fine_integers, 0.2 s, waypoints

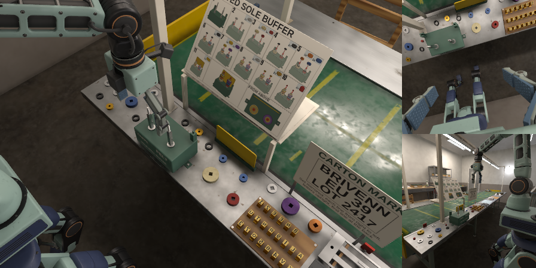R 411 -138 410, 0 0 -100, 0 -100 0, 138. Base. Camera 159 -598 1060, 40 41 -82, 72 -70 0
41062,-13776,41037,-31416,-1,8,13800,0,0,0

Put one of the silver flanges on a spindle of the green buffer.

41013,-13739,41072,-31420,-1,-2,13800,4014,-2883,0
